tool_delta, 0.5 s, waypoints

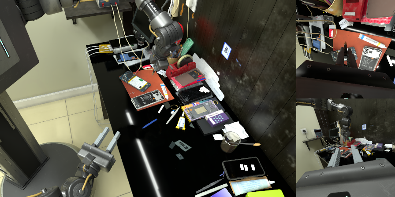R -100 685 438, 43 -11 90, 90 -5 -43, 34. L 67 757 874, -12 92 38, 28 39 -87, 10. Camera 879, 3 75 66, 100 -4 0

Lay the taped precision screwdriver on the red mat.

R500500500500499500500 L503483515518509383499
